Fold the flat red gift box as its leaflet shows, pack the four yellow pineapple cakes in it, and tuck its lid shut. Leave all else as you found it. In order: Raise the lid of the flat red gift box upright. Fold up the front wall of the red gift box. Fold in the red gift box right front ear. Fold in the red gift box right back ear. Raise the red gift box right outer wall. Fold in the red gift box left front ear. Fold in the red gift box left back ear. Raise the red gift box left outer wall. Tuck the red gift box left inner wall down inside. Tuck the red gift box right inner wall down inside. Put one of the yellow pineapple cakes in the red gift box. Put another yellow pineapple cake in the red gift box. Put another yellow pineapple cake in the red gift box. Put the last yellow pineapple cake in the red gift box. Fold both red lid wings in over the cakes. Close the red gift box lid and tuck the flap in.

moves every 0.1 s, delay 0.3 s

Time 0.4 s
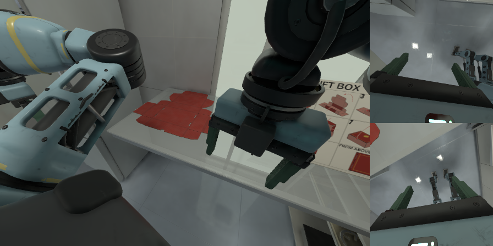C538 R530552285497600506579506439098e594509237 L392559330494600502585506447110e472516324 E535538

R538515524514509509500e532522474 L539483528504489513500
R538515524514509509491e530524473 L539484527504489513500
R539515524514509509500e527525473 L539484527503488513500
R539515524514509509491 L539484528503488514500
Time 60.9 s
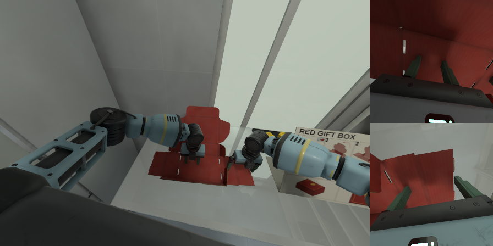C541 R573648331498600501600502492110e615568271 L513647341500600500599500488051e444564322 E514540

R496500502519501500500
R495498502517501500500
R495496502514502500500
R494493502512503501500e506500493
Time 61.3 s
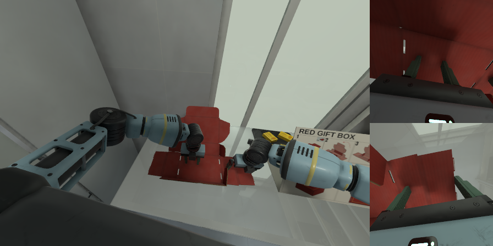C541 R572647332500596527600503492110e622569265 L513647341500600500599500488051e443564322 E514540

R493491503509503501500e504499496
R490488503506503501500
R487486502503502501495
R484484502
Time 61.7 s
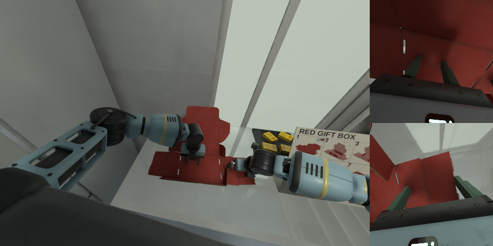C541 R572644332503590544599503488110e625569261 L513647341500600500599500488051e443564322 E514540

R480483501500498503478
R480486501500497503500
R487490502500498502470
R500496503499499499500
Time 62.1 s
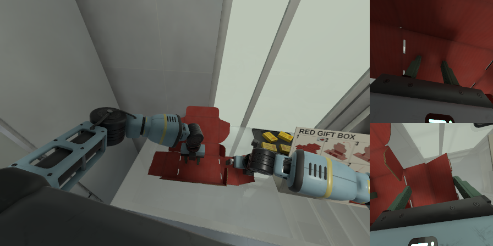C541 R568636332504588547599503487092e624567263 L513647341500600500599500488051e443564322 E514540

R510502504499499497466
R511505505
R508506504500500499466
R505509503
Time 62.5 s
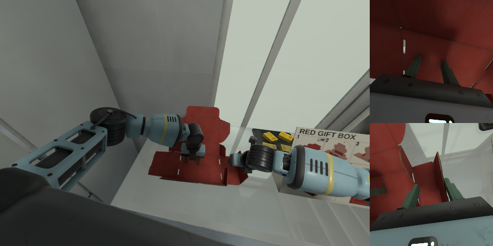C541 R567634332504588546599501489048e624566263 L513647341501600500599500488051e444564322 E514540

R503510502e499501500
R501507501
hold
hold
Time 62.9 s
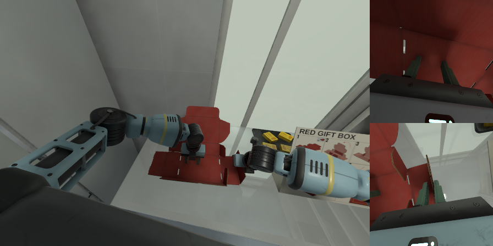C541 R569637333505588547599500489014e624567263 L513647341500600500599500488051e444564322 E514540

R500502502500500500486
hold
hold
hold
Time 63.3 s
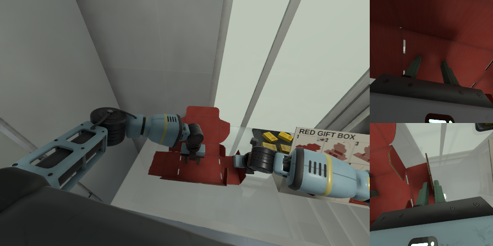C541 R569637333505588547599500489012e624567263 L513647341500600500599500488051e444564322 E514540

R499500502
R498492502
R496482502
R491476503
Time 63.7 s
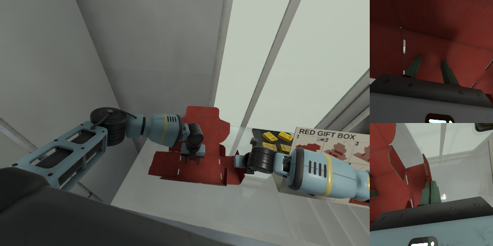C541 R569637333505588547599500489002e624567263 L513647341500600500599500488051e444564322 E514540

R487475503
R483478504
R479481504e489489515
R475484504
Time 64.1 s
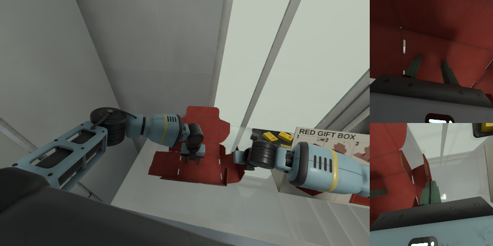C541 R565628334505588547599500489002e624563265 L513647341501600500599500488051e444564322 E514540

R473488504
R474493504
R478497504500500500514
R486499503
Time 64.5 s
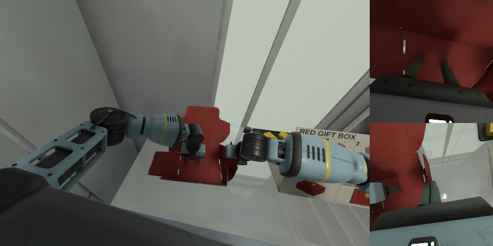C541 R555621334506588547599499489002e618560271 L513647341500600500599500488051e444564322 E514540

hold
R500503501499500501500
R503501501499500501508
R513493500500500502500
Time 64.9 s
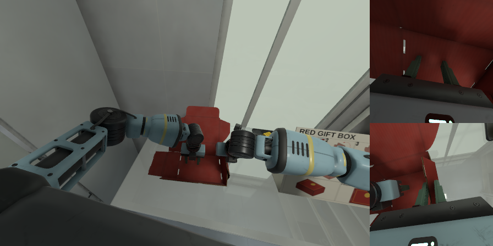C541 R549620335506588547599499489016e613561275 L513647341500600500599500488051e444564322 E514540

R524484499500500503504
R528482499498500505500e524486480
R523485500497499505500
R513492501497499503500
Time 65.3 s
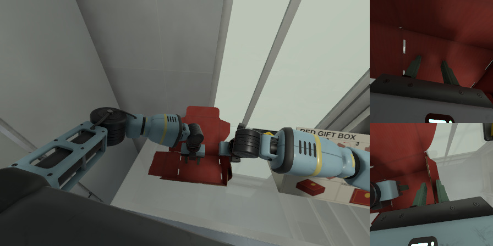C541 R554616334504588547599502489028e618559271 L513647341501600500599500488051e444564322 E514540

hold
R501501502
hold
hold
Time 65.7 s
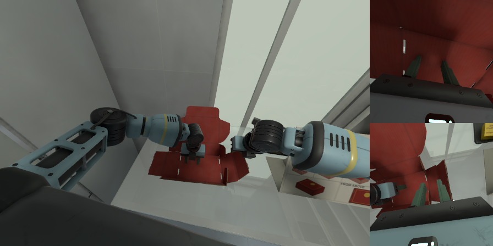C541 R560612334499590544599506489028e624556266 L513647341501600500599500488051e444564322 E514540

hold
R493502504497490498505 L498503499500500500500
R487503505493479496511 L498486500500500500493e494489503
R484502504492475495500 L497466498501499497500e483477504
R484502502493474495507 L493453493502498493482e469472502
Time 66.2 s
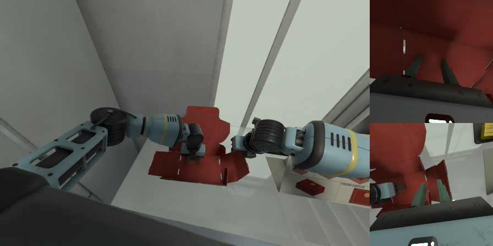C541 R559612334497591542600505495033e623555267 L513647341500600500599500488051e443564322 E514540

R484505501494475495500 L486461482504499487500
R485507501494477495509 L480473475506499482483
R484509501494476495500 L475484467506499481500
R482508502495475496510 L472492460505499483494
